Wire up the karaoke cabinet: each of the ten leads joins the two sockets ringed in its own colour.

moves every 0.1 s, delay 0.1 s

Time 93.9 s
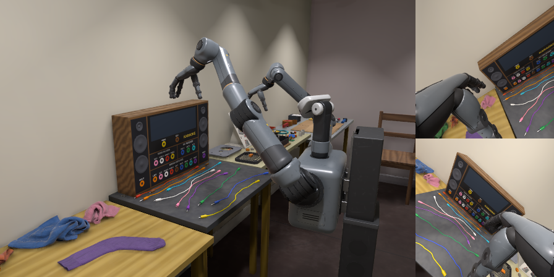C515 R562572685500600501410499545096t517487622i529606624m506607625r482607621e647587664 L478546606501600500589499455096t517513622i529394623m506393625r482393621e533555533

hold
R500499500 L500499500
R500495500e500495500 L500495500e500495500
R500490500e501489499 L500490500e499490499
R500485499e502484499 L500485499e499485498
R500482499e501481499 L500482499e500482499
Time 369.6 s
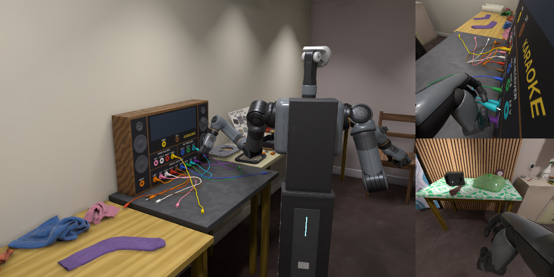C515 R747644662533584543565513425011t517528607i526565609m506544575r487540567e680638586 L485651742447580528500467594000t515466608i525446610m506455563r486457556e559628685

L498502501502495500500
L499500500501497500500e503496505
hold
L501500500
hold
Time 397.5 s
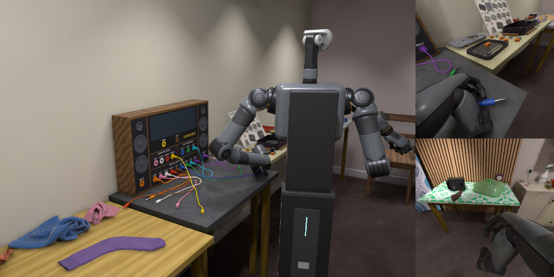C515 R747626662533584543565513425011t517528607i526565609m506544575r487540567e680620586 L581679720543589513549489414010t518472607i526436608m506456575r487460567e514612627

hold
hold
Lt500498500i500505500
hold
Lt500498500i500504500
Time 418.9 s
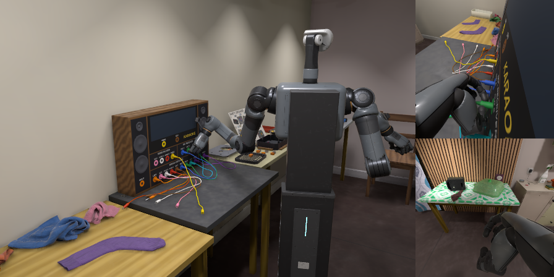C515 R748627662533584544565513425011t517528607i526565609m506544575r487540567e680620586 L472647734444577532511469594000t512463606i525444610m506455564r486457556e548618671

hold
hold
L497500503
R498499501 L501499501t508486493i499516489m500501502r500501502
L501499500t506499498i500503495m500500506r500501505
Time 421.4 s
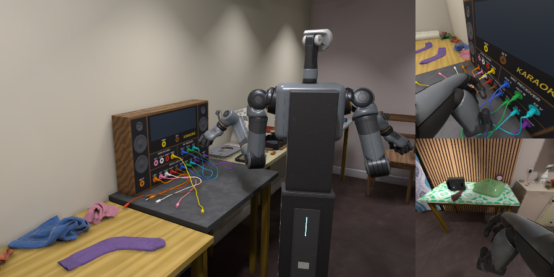C515 R747626662533584543565513425011t517528607i526565609m506544575r487540567e680621586 L496629714473582550574484565011t518473608i526435609m506456575r487460567e556627635

L514493487498516500500e497496471
L512495489498514501500e497496475
L509496492498510501500e491496479
L505497496499505501500e488496486
L502499499500502500500e489497492
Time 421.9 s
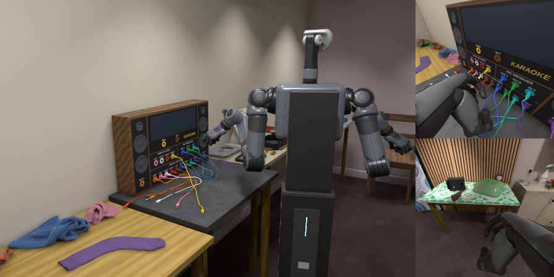C515 R747627662533584543565513425011t517528607i526565609m506544575r487540567e680620586 L502626709485584552587487547011t518473608i526435609m506456575r487460567e553626620

hold
hold
hold
R500500501 L499500499 B499500499
L499500499 B490500500
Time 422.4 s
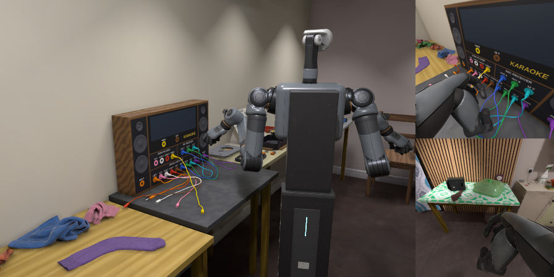C515 R747626662533584543565513425011t517528607i526565609m506544575r487540567e680620586 L503626709486584553588487545011t518473608i526435609m506456575r487460567e550625618

B475500500
B462500501
B458500502
B464500502
B479500501
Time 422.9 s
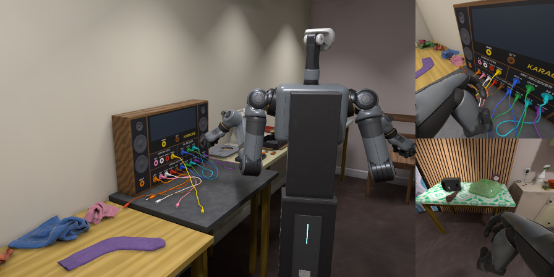C515 R744626648533584543565513425011t517528607i526565609m506544575r487540567e677621572 L500626694486584553588487545011t518473608i526435609m506456575r487460567e547625604

B493500502
B501500505
B502500510
B501500515
R499498495 B500500520
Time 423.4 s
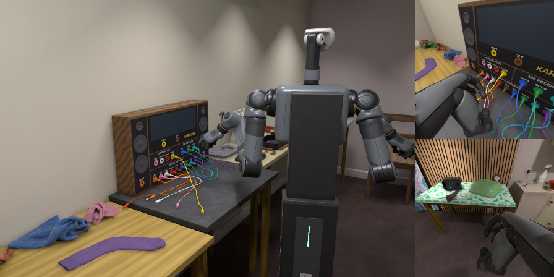C515 R743627647532584544567513427011t517528607i526565609m506544575r487540567e677620568 L497626688485584552587487547011t518473608i526435609m506456575r487460567e546625598

L499499497 B499500525
B499500530
R500501503 B500500535
L500500500 B501500539
B500500543
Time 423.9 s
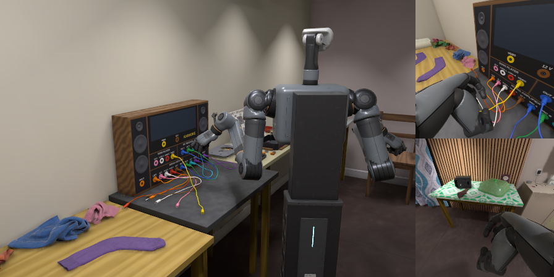C515 R735627661527584547575513435011t517528607i526565609m506544575r487540567e679620575 L487626674479584550581487557011t518473608i526435609m506456575r487460567e546625591

B500500547
L499500499 B500500552
B500500556
R499500501 B500500559
B500500563
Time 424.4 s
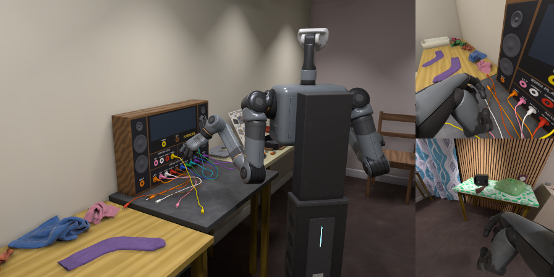C515 R721626682518584551585513449011t517528607i526565609m506544575r487540567e680621589 L474626652471584546570487570011t518473608i526435609m506456575r487460567e547625580

L500500499 B500500567
B500500570
B500500573
R500500501 B500500576
B500500578
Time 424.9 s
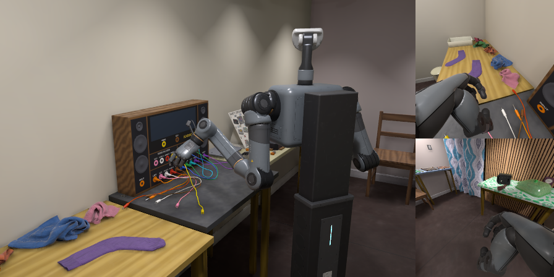C515 R693626708504584554595513472011t517528607i526565609m506544575r487540567e678621608 L462626615460584537550487585011t518473608i526435609m506456575r487460567e551625564

B500500579
B500500582
B500500584
L500500499 B500500585
B500500586
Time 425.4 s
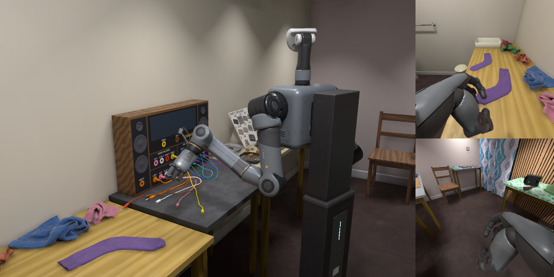C515 R648626730486584553599513506011t517528607i526565609m506544575r487540567e669621629 L462626565450584521519487597011t518473608i526435609m506456575r487460567e562625549

B500500586
B500500585
B500500586
B500500585
B500500585
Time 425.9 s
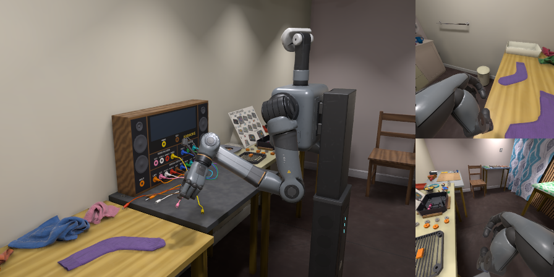C515 R601626736470584545592513537011t517528607i526565609m506544575r487540567e653621647 L478626520446584504486487598011t518473608i526435609m506456575r487460567e577625536

B500500584
B500500583
B500500581
B500500578
B500500576
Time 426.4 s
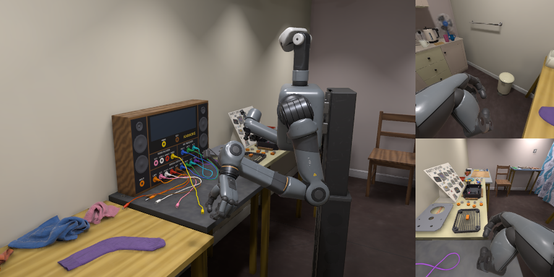C515 R555626727457584533576513564011t517528607i526565609m506544575r487540567e632621659 L506626483447584487456487589011t518473608i526435609m506456575r487460567e596625530

B500500575
B500501572
B500501569
B500501565
B500501561
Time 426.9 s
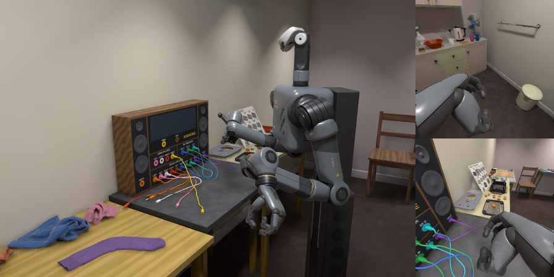C515 R519626708450584520555513582011t517528607i526565609m506544575r487540567e612621663 L539626459453584473434487573011t518473608i526435609m506456575r487460567e613625529

B500501557
R501500500 L499500500 B499501553
B499501550
L500499501 B500501546
B500501541
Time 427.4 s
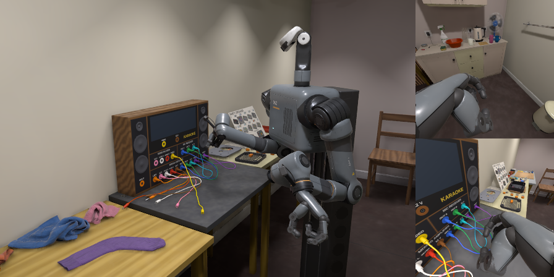C515 R497626687446584509537513592011t517528607i526565609m506544575r487540567e597621662 L568626448460584463420487558011t518473608i526435609m506456575r487460567e626625532

L499500500 B500501535
R500500501 B500501531
B500501527
B500501522
B500501517
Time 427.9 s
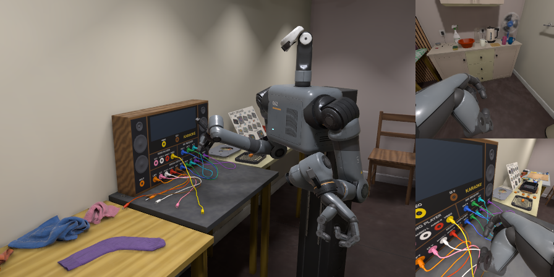C515 R486626673446584503525513596011t517528607i526565609m506544575r487540567e587621660 L585626444465584459413487547011t518473608i526435609m506456575r487460567e633625535

R500500501 L499500500 B499501512
B499501507
R501500501 B502501503
B512501500
B524501498
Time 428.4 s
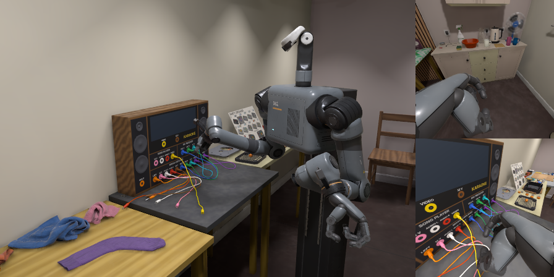C515 R483626669446584501521513597011t517528607i526565609m506544575r487540567e584620659 L590626444466584457411487544011t518473608i526435609m506456575r487460567e635625536

B530500493
B524500490
hold
hold
hold
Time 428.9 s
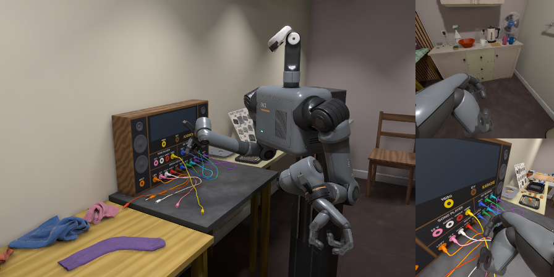C515 R471627664446584502522512597011t517528607i526565609m506544575r487540567e574621654 L577627438466584458412487545011t518473608i526435609m506456575r487460567e625625531

hold
hold
hold
hold
hold
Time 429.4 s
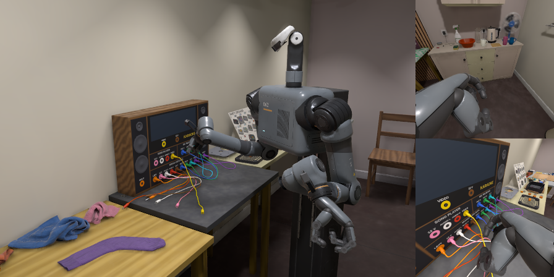C515 R473627664446584501522513597011t517528607i526565609m506544575r487540567e574620655 L579626438466584458412487545011t518473608i526435609m506456575r487460567e625625531

hold
hold
R495504495500499500500
R491509490500497499500
R487515484500495499500
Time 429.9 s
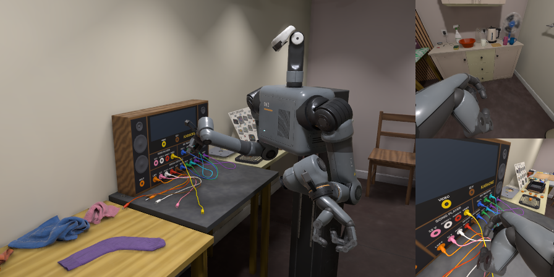C515 R472628663446584500521513597011t517528607i526565609m506544575r487540567e574621654 L580626439466584458412487545011t518473608i526435609m506456575r487460567e625625531

R483521479500493499500
R478526473500492498500e485504498
R475529469500491498500e482504498
R473531468500490498500e481504495
R473531470500490498500e479504494
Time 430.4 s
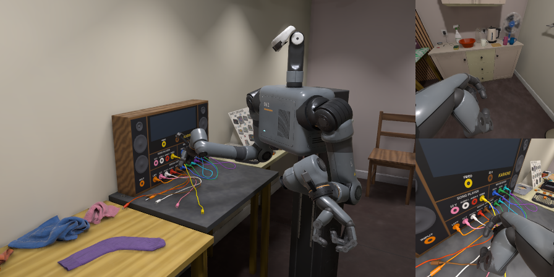C515 R461641648449586493507512599011t517528607i526565609m506544575r487540567e567623653 L580626439466584458412487545011t518473608i526435609m506456575r487460567e625625531

R472532474500490498500e478503495
R470533478500490498500e476502496
R467534487500490498500e475500498
R465535495500490498500e474498500
R467531505500491498500e476497503
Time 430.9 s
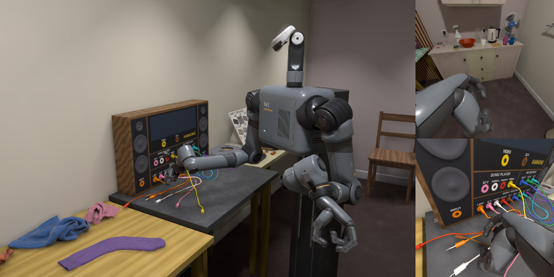C515 R444660637455588485489511599011t517528607i526565609m506544575r487540567e554624650 L580626439466584458412487545011t518473608i526435609m506456575r487460567e625625531

R471527513500493498500e479496505
R478520514500496499500
R485513511
R491507507
R495504504
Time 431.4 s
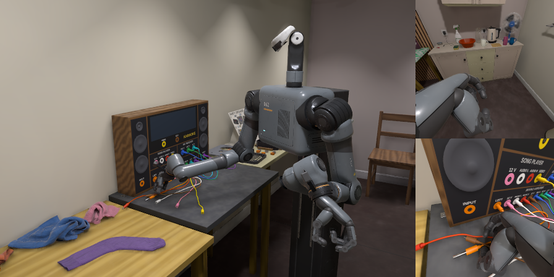C515 R432671641459589481480511597011t517528607i526565609m506544575r487540567e543622651 L580626439466584458412487545011t518473608i526435609m506456575r487460567e625625531

R498502502
R499501501
R499500501
hold
hold
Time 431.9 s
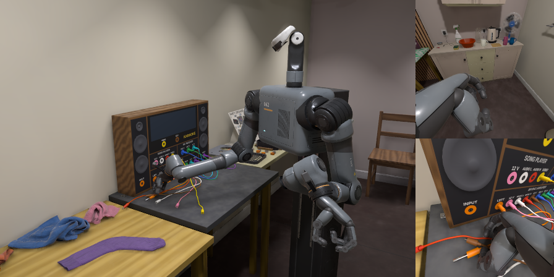C515 R430673642459589481481511597011t517528607i526565609m506544575r487540567e542622651 L580626439466584458412487545011t518473608i526435609m506456575r487460567e625625531

hold
R497499495501497498500
R494497488502494496500
R489496481504491495500
R484497476506489493500
R479497475507488492500
